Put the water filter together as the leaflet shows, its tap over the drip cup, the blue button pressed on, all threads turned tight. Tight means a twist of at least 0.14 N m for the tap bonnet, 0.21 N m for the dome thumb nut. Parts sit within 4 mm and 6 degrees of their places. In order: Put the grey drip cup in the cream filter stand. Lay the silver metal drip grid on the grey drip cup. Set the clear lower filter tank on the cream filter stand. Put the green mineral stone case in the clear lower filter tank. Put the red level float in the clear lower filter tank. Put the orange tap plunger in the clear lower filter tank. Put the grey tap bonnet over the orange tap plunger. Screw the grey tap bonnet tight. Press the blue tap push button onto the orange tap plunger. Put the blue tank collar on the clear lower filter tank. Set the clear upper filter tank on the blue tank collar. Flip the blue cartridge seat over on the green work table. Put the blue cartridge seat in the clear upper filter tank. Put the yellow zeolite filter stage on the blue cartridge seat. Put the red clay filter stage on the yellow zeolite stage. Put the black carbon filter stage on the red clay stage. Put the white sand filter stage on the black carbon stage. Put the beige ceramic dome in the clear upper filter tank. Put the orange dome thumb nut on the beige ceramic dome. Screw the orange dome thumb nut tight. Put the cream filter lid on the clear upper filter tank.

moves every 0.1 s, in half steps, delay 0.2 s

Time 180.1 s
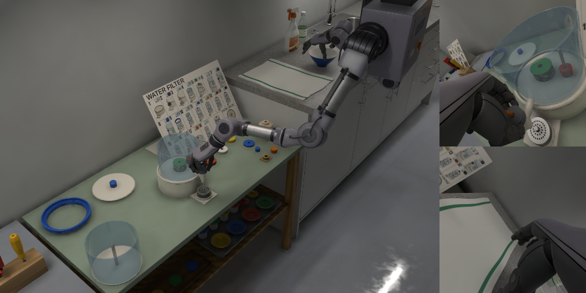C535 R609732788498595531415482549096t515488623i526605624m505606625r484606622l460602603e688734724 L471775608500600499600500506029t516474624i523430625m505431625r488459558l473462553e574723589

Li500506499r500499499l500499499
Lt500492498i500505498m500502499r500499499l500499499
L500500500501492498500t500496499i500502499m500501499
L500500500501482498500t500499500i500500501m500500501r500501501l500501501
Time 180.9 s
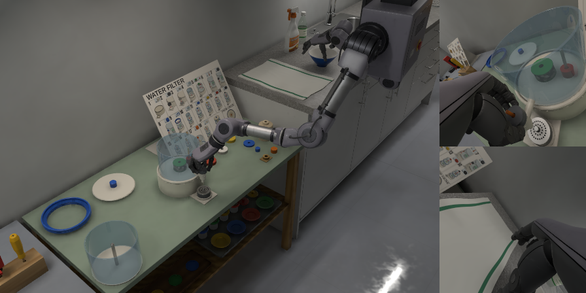C535 R610732788498595532415482549096t515488623i526605624m505606625r484606622l460602603e688734724 L471775608500600500598500522032t514477624i523429626m505430625r488459557l472461552e574723589

L497500501498388499500t500502500i500497500m500498500
L497498501498390499500t500502500
L498498504498402499500i500499500
L499498502498414499500t500501500r500501504l500501503
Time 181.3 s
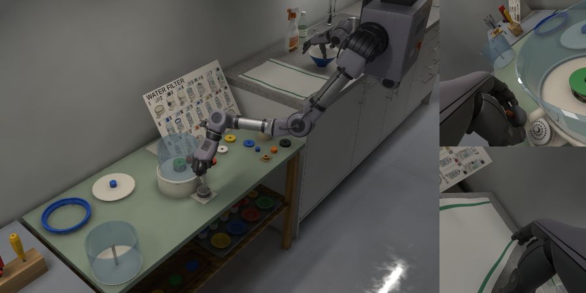C535 R610732788498595532415482549096t515488623i526605624m505606625r484606622l460602603e688734724 L471776608500600501554499584036t515478624i523427625m505428625r488459557l472461552e566723607

L500500500498424499500t500501500m500499501r500501505l500501505
L500498500498446499500r500501506l500501505
L500498500498476499500r500500505l500501504
L503500499r500500504l500500503
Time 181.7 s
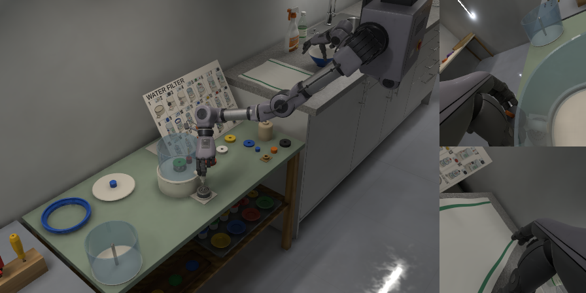C535 R609732788498595532415482549096t515488623i526605624m505606625r484606622l460602603e688734724 L471776608500600501498499600038t515479624i523426625m505427625r489460561l473462555e551709623

Ll500500502
Li500501500m500501500
L500500500500502500500t500496500i500504500m500505500
L500500500500506500500t501492499i500504499m500504499
